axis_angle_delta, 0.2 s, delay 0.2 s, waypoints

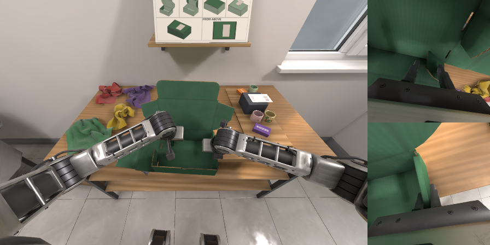R 427 -102 27, 40 0 -92, 1 -100 0, 9. L 450 83 65, 42 1 -91, -1 100 0, 45. Base. Head 4 47. Camera 119 5 528, 68 5 -73, 7 -100 0

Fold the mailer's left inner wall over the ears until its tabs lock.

right position: 0.1 0.0 -0.4; rotation: 0.03 -0.71 0.71 1.1; gripper: 0.6
left position: -3.9 7.8 4.9; rotation: -0.19 0.76 -0.63 11.3; gripper: 2.0
base: 0.0 0.0 0.0
head: 0.0 -0.1
